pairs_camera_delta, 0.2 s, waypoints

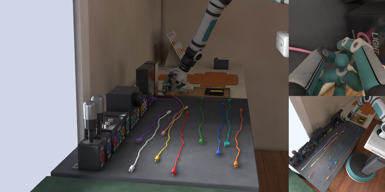R 121 -16 2354, -51 80 31, -3 -37 93, 18, tips 0 15 123, 14 -5 147, 9 14 146, 16 -11 102, 22 8 79. Base. Camera 519, 0 -98 -21

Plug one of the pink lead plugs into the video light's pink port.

position x=-3 y=+0 z=+1 grip=+10 thumb thumb_x=+0 thumb_y=+13 thumb_z=-23 index index_x=+2 index_y=+2 index_z=-2 middle middle_x=+3 middle_y=-2 middle_z=+1 ring ring_x=-3 ring_y=-5 ring_z=-8 little little_x=-2 little_y=-2 little_z=+15 | base forward=+0 left=+0 turn_left=+0.0
